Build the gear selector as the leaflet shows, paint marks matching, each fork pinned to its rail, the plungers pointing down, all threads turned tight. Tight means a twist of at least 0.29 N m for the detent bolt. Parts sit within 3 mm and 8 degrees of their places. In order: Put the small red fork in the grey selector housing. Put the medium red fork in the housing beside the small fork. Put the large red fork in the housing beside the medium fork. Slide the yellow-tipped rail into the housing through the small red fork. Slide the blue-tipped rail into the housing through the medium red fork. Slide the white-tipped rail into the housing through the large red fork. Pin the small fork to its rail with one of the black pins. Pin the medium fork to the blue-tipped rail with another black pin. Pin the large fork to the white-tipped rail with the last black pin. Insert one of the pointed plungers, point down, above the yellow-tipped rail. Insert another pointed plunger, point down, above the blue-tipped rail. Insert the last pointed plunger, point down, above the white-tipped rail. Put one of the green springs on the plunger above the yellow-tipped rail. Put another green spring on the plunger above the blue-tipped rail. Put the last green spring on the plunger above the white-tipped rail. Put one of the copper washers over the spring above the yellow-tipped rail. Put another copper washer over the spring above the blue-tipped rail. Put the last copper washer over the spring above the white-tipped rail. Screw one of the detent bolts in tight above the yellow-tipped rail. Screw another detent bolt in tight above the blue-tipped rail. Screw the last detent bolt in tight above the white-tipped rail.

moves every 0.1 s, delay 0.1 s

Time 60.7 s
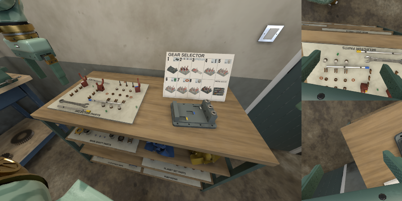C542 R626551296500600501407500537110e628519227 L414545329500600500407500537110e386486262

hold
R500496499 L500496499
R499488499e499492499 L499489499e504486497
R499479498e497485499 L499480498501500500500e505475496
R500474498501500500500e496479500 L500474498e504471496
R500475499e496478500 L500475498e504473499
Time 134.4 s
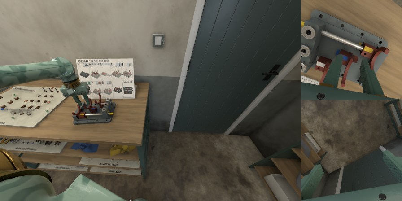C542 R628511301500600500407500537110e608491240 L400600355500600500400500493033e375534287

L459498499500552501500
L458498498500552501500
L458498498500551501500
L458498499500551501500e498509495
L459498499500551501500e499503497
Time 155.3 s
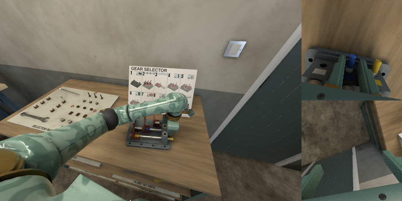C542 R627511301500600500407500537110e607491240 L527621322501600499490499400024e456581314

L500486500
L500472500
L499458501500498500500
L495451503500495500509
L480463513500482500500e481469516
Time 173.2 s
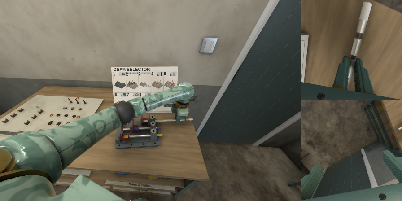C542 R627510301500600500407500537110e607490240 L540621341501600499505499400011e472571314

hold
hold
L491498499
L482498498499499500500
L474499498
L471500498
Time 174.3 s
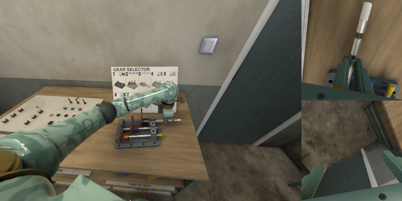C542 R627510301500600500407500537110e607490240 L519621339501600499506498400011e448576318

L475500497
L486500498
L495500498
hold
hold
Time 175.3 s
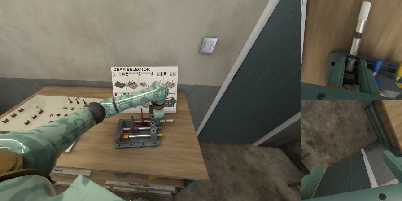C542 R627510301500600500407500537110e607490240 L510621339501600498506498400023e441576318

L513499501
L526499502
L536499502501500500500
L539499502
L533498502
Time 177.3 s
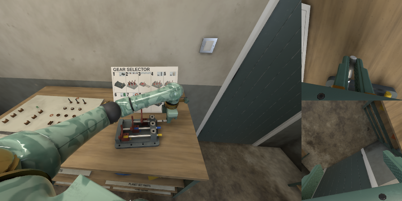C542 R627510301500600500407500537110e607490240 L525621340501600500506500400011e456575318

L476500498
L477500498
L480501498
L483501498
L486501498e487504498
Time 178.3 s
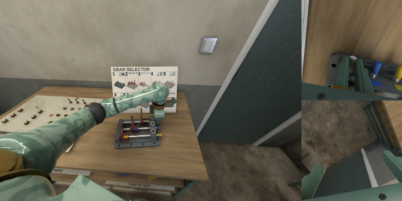C542 R627511301500600500407500537110e607490240 L511621339501600500506500400011e442576318

L497501499499499500513
hold
hold
hold
L501497499
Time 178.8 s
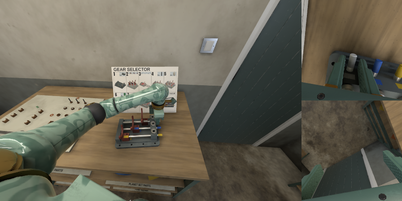C542 R627510301500600500407500537110e607490240 L511621339501600499507499400024e442577318

L501487500
L500474500
L500460500
L500454500500497500497
L500464500500483501500
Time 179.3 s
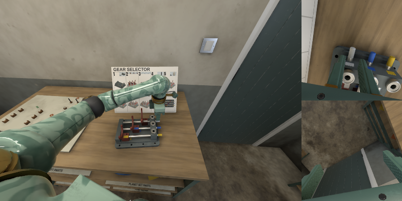C542 R627510301500600500407500537110e607490240 L511606339501600500508500400023e441566323

L499479500500468501500
L499490500500458500500
L500494500500454500500
L500496499500452500500e499487503
L500497499500452500500
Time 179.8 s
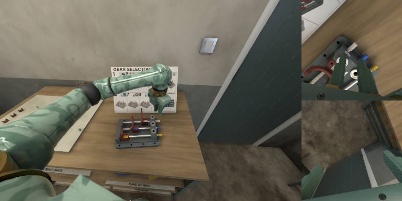C542 R627510301500600500407500537110e607490240 L511600339500600500573500432021e440556326

L500497499500452500500
L499497500501452500500
L499497500501452500500
L500497500500452500500
L500496500500452500500
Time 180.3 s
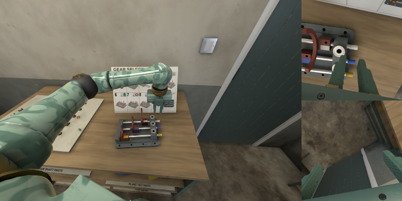C542 R627511301500600500407500537110e607491240 L511599339500600500599500514021e439548327

L500496499500452500500
L499497499500456500500
L499498499500461500500
L500498500500471500500
L500498500500481500500
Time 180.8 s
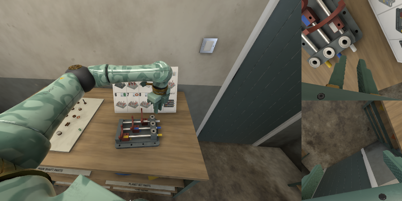C542 R627511301500600500407500537110e607491240 L511598339499600499563501577021e439541328

L500498500500490500500
hold
hold
L500500499
B499504500
B496512500
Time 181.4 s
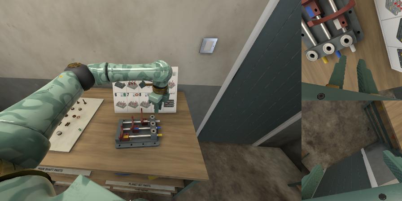C542 R627511301500600500407500537110e607491240 L511597339499600499556501583021e439540328

B492521500
B490530500
B488537500
B485542499
B484546499
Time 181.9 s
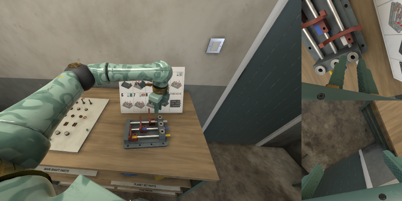C542 R627511301500600500407500537110e605491240 L511597339499600499556501583021e437540328

B483548500
B483549500
B483548500
B484545499
B486540499
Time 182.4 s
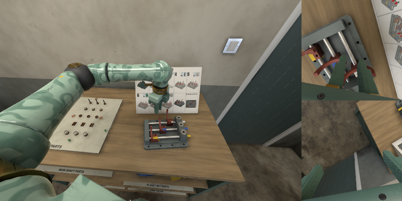C542 R627510301500600500407500537110e605491240 L511597339500600499556501583021e437540328

B488534500
B491527500
B494519500
B497509500
hold
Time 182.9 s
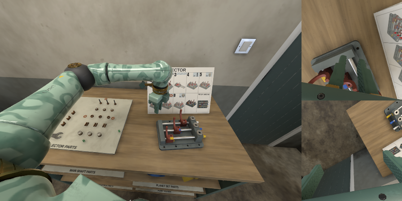C542 R628510301500600500407500537110e608491240 L511597339500600499557501582021e440540328

hold
L487500507
L471501515
L461502521
L457502524
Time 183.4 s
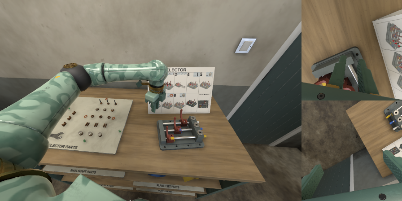C542 R627510301500600500407500537110e607491240 L503598343500600499557501582021e431541327

L456502525
L455502525
L454503525500500500500
L454502525
L454502525
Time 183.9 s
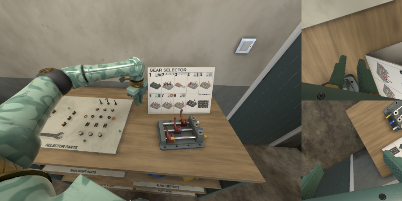C542 R627511301500600500407500537110e607491240 L482599356500600499557501582021e417543323

L455502525
L455502525
L455502525
L455502525
L455503525501501500500
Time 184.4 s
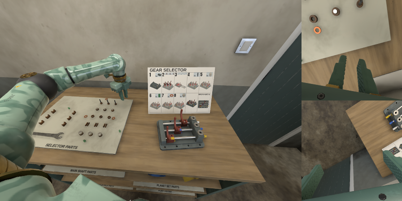C542 R627511301500600500407500537110e607491240 L458601370500600499557501582021e407544319

L457506524
L461512522
L474518515
L489522506
L498515501
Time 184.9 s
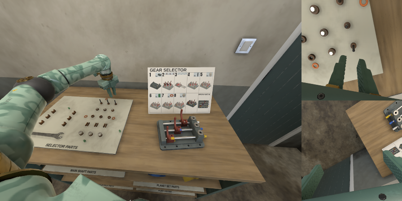C542 R627510301500600500407500537110e607491240 L437607382500600500557501582021e405548317

hold
hold
hold
L502511501500500499500
L503522502
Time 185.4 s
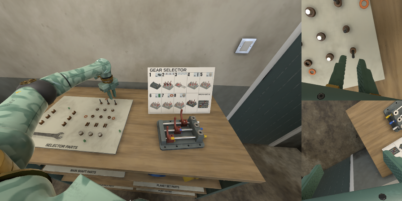C542 R627511301500600500407500537110e607491240 L437610382500600500557500582021e405550317

L503522501
L501515500
L500507499
L500502500
L500500500
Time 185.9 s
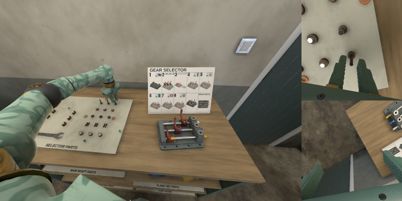C542 R627511301500600500407500537110e607491240 L438619383500600500557500582021e407553317

hold
L499499499501499500479
hold
L500499499500500500500
hold
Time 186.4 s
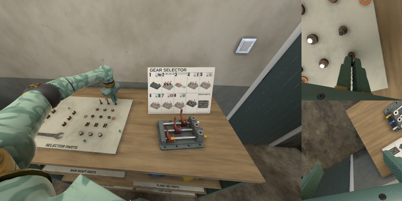C542 R627511301500600500407500537110e607491240 L437619383500600501557499582005e407553317

hold
L500500500
hold
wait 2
L500492500
L500482500
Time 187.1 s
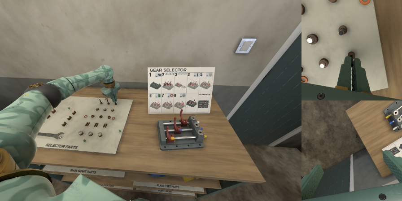C542 R627511301500600500407500537110e607491240 L438619383500600500557500582004e407553317

L500467499
L501456498e494479500
L508452492500498500500e494476500
L518456485499496500500
L531472476499494500500
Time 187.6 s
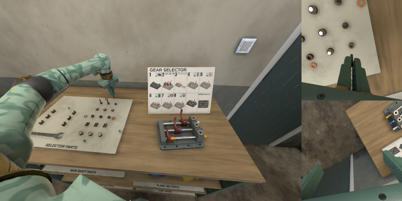C542 R627510301500600500407500537110e607490240 L440599381500600501555499583004e404543317

L541489469499492500500
L546498466499490500500
L546500465499490500500
L546500465499490500500
L547500464499490499500
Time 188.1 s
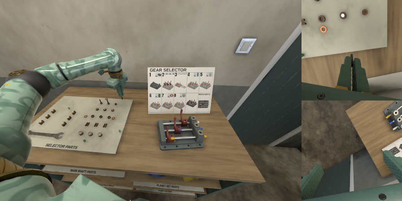C542 R627511301500600500407500537110e607491240 L462594364500600501542499591004e406541318

L547501464499490499500
L546500465499491500500
L546500465499491500500
L546500466500490500500
L546499466500490499500
